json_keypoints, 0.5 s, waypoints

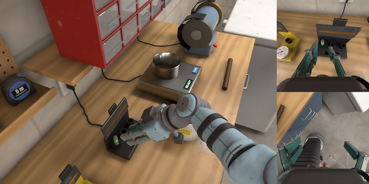R 553 -211 246, 0 0 -100, 0 -100 0, 120. L 367 637 117, 43 55 -71, 79 -62 0, 32. Camera -6 710 653, 69 -19 -70, -31 -95 -5
{"right": {"points": [553.1, -211.4, 366.1, 553.0, -141.4, 246.1, 553.0, -281.4, 246.1]}, "left": {"points": [315.1, 570.8, 202.1, 387.4, 621.0, 116.4, 346.3, 653.3, 116.7]}}

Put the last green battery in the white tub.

{"right": {"points": [552.9, -211.6, 366.2, 552.9, -141.6, 246.2, 552.8, -281.6, 246.2]}, "left": {"points": [345.8, 610.6, 150.1, 418.4, 663.0, 66.1, 376.7, 694.6, 66.1]}}
